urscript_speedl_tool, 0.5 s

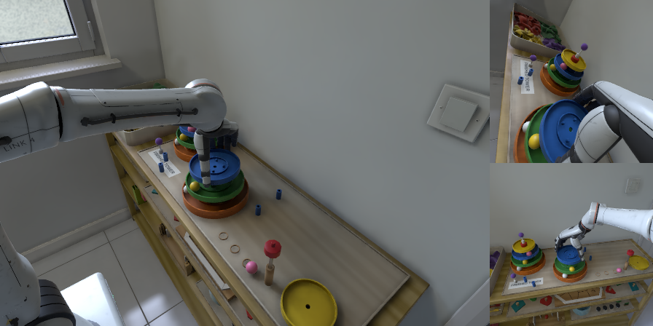R -90 526 682, 1 100 -1, 7 1 100, 136, tips 21 -17 174, 30 152 175, 6 152 177, -17 147 172, -40 144 147. Base. Camera 663, 1 61 79, 100 -2 0

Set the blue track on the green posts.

speedl(in_tool([0.004, 0.003, 0.008, -0.01, 0.01, 0.02]), a=5)
rq_move(7)
set_thumb([0.000, 0.000, 0.000])
set_index([0.000, 0.000, 0.000])
set_middle([0.001, -0.001, 0.002])
set_ring([0.000, -0.002, 0.001])
set_little([0.000, 0.000, 0.000])
set_base([0.000, 0.000, 0.000])
